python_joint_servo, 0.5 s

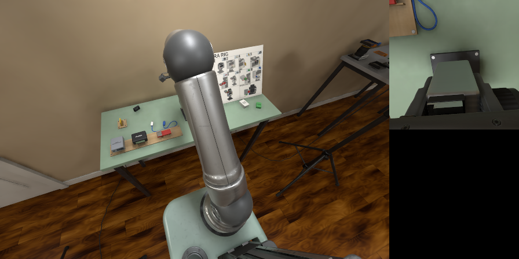R joints -12 32 -21 93 12 57 78, 588 -27 131, 0 -2 -100, 100 0 0, 48. Torso joints 463. Base. Camera 2 124 665, 55 -21 -81, -35 -94 0
arm.servo_j([-0.217, 0.560, -0.361, 1.617, 0.206, 1.001, 1.370])
arm.gripper.move(0.048)
torso.move(0.463)
base.move(0.000, 0.000, 0.000)

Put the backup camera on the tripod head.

arm.servo_j([-0.217, 0.561, -0.361, 1.616, 0.206, 1.001, 1.370])
arm.gripper.move(0.068)
